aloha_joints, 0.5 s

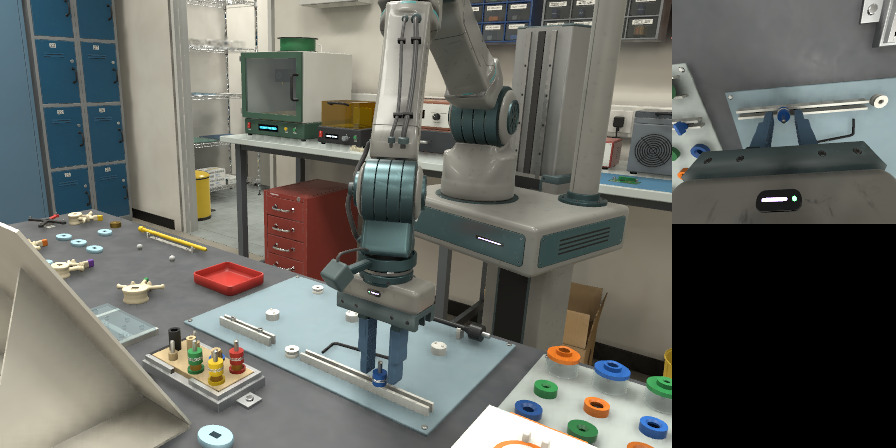R joints -21 50 12 98 -17 34 26, 525 266 34, 1 0 -100, 29 -96 0, 30. Torso joints 544. Camera 922 724 385, -56 -79 -27, -82 57 2
[-0.368, 0.868, 0.210, 1.709, -0.299, 0.590, 0.462, 0.27, 0.544]

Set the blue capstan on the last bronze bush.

[-0.369, 0.869, 0.209, 1.709, -0.299, 0.589, 0.463, 0.00, 0.544]
